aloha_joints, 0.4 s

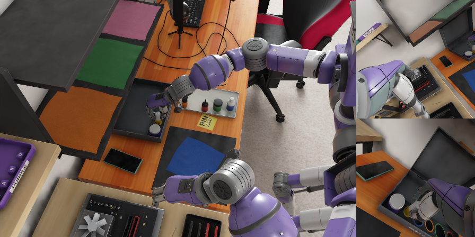R joints 108 23 -91 63 -127 53 -128, 706 -115 74, 0 0 -100, 100 0 0, 15, tips 15 31 124, 23 60 125, 5 61 125, -10 43 55. L joints 134 73 -75 111 81 -86 37, 509 315 362, 0 0 -100, -100 0 0, 96, tips 15 12 123, 21 -106 124, 4 -106 125, -13 -107 122. Torso joints 368. Base. Camera 447 596 1128, 14 -56 -82, -97 -22 -1
[2.345, 1.266, -1.306, 1.929, 1.413, -1.494, 0.653, 1.00, 0.015, 0.012, 0.123, 0.021, -0.106, 0.124, 0.004, -0.106, 0.125, -0.013, -0.107, 0.122, 1.880, 0.408, -1.583, 1.093, -2.219, 0.926, -2.228, 0.16, 0.015, 0.031, 0.124, 0.023, 0.060, 0.125, 0.005, 0.061, 0.125, -0.010, 0.043, 0.055, 0.368, 0.000, 0.000, 0.000]

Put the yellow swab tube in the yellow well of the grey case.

[2.345, 1.266, -1.306, 1.929, 1.413, -1.494, 0.653, 1.00, 0.015, 0.012, 0.123, 0.021, -0.106, 0.124, 0.004, -0.106, 0.125, -0.013, -0.107, 0.122, 1.861, 0.398, -1.588, 1.070, -2.230, 0.902, -2.225, 0.00, 0.016, 0.045, 0.120, 0.022, 0.052, 0.122, 0.005, 0.054, 0.122, -0.010, 0.043, 0.055, 0.368, 0.000, 0.000, 0.000]
